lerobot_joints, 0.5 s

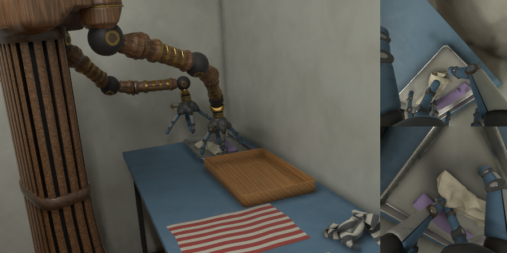R joints 3 73 -122 44 99 -51 -26, 821 -19 32, 9 3 -100, 35 93 6, 0, tips 0 -7 182, 116 0 177, 0 11 184, -116 0 176. L joints 34 51 -74 71 48 -84 -83, 796 207 103, 8 -4 -100, 42 91 0, 34, tips 0 27 179, 146 0 157, 0 -27 179, -146 0 158. Torso joints 513. Base. Camera -579 -1548 725, 59 76 -26, 77 -63 -8
{"right_j1.pos": 3.3, "right_j2.pos": 73.4, "right_j3.pos": -122.1, "right_j4.pos": 43.9, "right_j5.pos": 98.9, "right_j6.pos": -50.7, "right_j7.pos": -25.8, "right_grip.pos": 0, "right_thumb_x.pos": 0.0, "right_thumb_y.pos": -7.1, "right_thumb_z.pos": 182.4, "right_index_x.pos": 116.0, "right_index_y.pos": 0.0, "right_index_z.pos": 176.5, "right_middle_x.pos": 0.0, "right_middle_y.pos": 11.0, "right_middle_z.pos": 183.6, "right_ring_x.pos": -116.1, "right_ring_y.pos": 0.0, "right_ring_z.pos": 176.5, "left_j1.pos": 33.8, "left_j2.pos": 51.2, "left_j3.pos": -74.1, "left_j4.pos": 70.8, "left_j5.pos": 47.8, "left_j6.pos": -84.3, "left_j7.pos": -83.2, "left_grip.pos": 17, "left_thumb_x.pos": 0.0, "left_thumb_y.pos": 26.8, "left_thumb_z.pos": 179.2, "left_index_x.pos": 146.1, "left_index_y.pos": 0.1, "left_index_z.pos": 157.3, "left_middle_x.pos": 0.0, "left_middle_y.pos": -26.9, "left_middle_z.pos": 179.2, "left_ring_x.pos": -145.9, "left_ring_y.pos": 0.2, "left_ring_z.pos": 157.7, "t1.pos": 512.9, "forward.pos": 0.0, "left.pos": 0.0, "turn_left.pos": 0.0}

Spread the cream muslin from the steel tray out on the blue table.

{"right_j1.pos": 6.9, "right_j2.pos": 77.9, "right_j3.pos": -123.9, "right_j4.pos": 54.6, "right_j5.pos": 96.3, "right_j6.pos": -49.4, "right_j7.pos": -18.7, "right_grip.pos": 0, "right_thumb_x.pos": 0.0, "right_thumb_y.pos": 10.9, "right_thumb_z.pos": 173.4, "right_index_x.pos": 116.0, "right_index_y.pos": 0.0, "right_index_z.pos": 176.4, "right_middle_x.pos": 0.0, "right_middle_y.pos": -13.0, "right_middle_z.pos": 170.6, "right_ring_x.pos": -115.7, "right_ring_y.pos": 0.0, "right_ring_z.pos": 176.7, "left_j1.pos": 33.8, "left_j2.pos": 51.2, "left_j3.pos": -74.1, "left_j4.pos": 70.8, "left_j5.pos": 47.7, "left_j6.pos": -84.2, "left_j7.pos": -83.2, "left_grip.pos": 18, "left_thumb_x.pos": 0.0, "left_thumb_y.pos": 26.9, "left_thumb_z.pos": 179.2, "left_index_x.pos": 145.9, "left_index_y.pos": 0.1, "left_index_z.pos": 157.9, "left_middle_x.pos": 0.0, "left_middle_y.pos": -27.0, "left_middle_z.pos": 179.2, "left_ring_x.pos": -146.2, "left_ring_y.pos": 0.2, "left_ring_z.pos": 157.5, "t1.pos": 513.4, "forward.pos": 0.0, "left.pos": 0.2, "turn_left.pos": 0.0}
